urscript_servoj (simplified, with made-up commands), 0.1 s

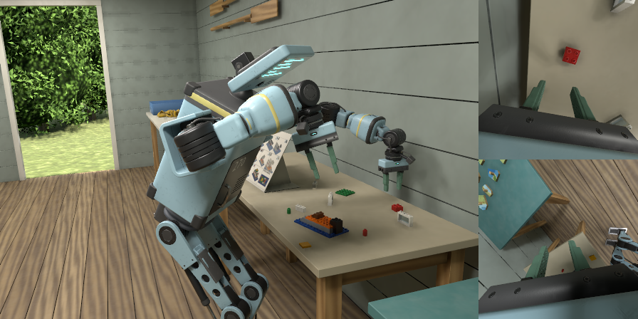R joints 133 62 -81 119 -87 96 -48, 475 -297 322, 31 0 -95, -92 -25 -30, 40. L joints 117 49 -106 72 -85 75 -29, 592 404 78, 1 1 -100, -77 -63 -1, 49. Torso joints 401. Base. Camera 714 -1354 615, -41 88 -23, 91 41 -4
right: servoj([2.3238, 1.0883, -1.4204, 2.0714, -1.5265, 1.6821, -0.8411])
right: rq_move(161)
left: servoj([2.0458, 0.8622, -1.8516, 1.2502, -1.4861, 1.3016, -0.5054])
left: rq_move(141)
set_torso([0.401])
set_base([0.000, 0.000, 0.0000])

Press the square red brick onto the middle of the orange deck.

right: servoj([2.3245, 1.0830, -1.4212, 2.0724, -1.5272, 1.6846, -0.8356])
left: servoj([2.0445, 0.8653, -1.8510, 1.2499, -1.4854, 1.2983, -0.5087])
set_base([0.001, -0.012, -0.0453])
